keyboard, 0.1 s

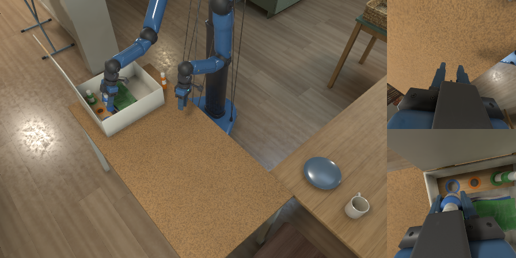R -493 1229 1093, -31 92 -24, -63 -1 78, 43. L -86 1239 1067, -11 97 -24, 42 26 87, 30. Base. Camera 1408, -2 81 59, 100 2 0

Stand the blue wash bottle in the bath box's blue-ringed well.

R> a9 f13 s7 x3
